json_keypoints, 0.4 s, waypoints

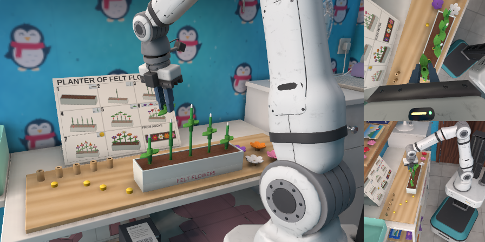R 292 -394 230, -16 -20 -97, -76 65 -1, 19. Base. Camera 269 420 454, -2 -95 -31, -100 2 1
{"arm": {"points": [311.6, -370.2, 346.0, 307.3, -406.9, 230.2, 277.2, -381.4, 229.9]}, "base": [0.0, 0.0, 0.000]}

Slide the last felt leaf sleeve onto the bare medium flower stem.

{"arm": {"points": [302.4, -354.7, 335.3, 298.1, -391.4, 219.4, 268.1, -366.0, 219.2]}}
